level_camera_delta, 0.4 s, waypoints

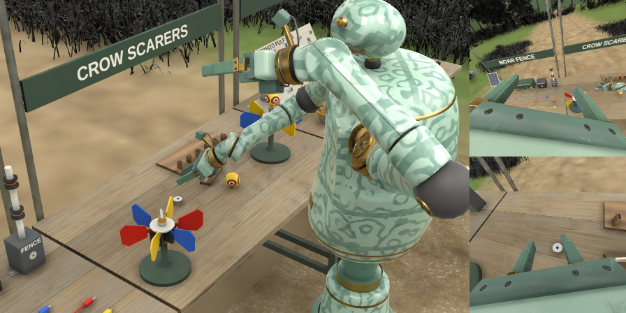R -165 1105 1753, -78 61 17, 21 0 98, 50. L -13 485 1130, -82 32 47, 57 42 71, 110. Base. Camera 1221, 0 51 86, 100 0 0

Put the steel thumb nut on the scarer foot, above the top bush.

R489574515500519501500 L500500500 B500500500
